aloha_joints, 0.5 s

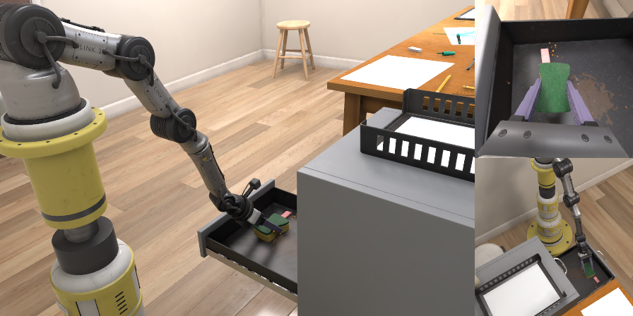R joints -2 113 29 17 24 -25 168, 547 -25 348, 68 -15 -72, -21 -98 0, 48. Camera -274 -661 1123, 65 60 -46, 65 -76 -7
[-0.030, 1.978, 0.513, 0.299, 0.420, -0.435, 2.933, 0.59]

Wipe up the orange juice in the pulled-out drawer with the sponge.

[0.049, 1.982, 0.531, 0.260, 0.299, -0.409, 2.986, 0.58]
